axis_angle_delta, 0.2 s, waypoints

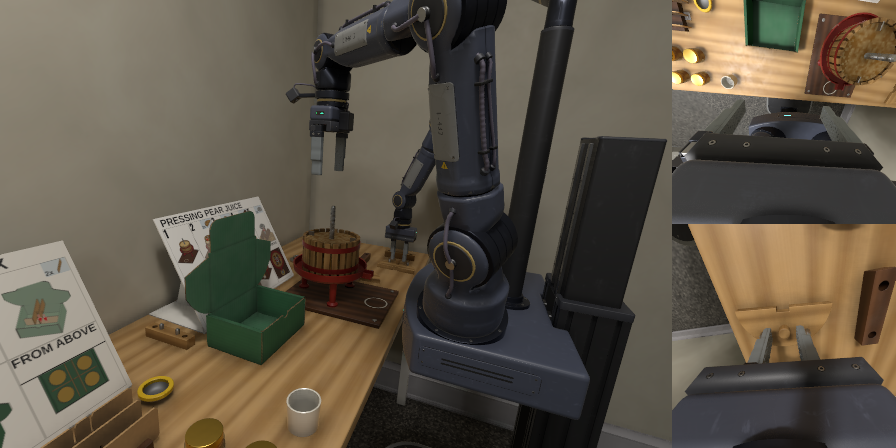R 303 -492 46, 0 0 -100, 100 -6 0, 34. L 365 94 417, 0 0 -100, 0 -100 0, 110. Base. Camera 70 792 482, 35 -90 -24, -93 -38 6

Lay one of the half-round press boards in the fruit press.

right position: 0.0 0.0 -1.4; rotation: 0.47 -0.46 -0.76 0.6; gripper: 0.0
left position: 0.0 0.0 0.0; rotation: -0.60 -0.80 0.04 0.1
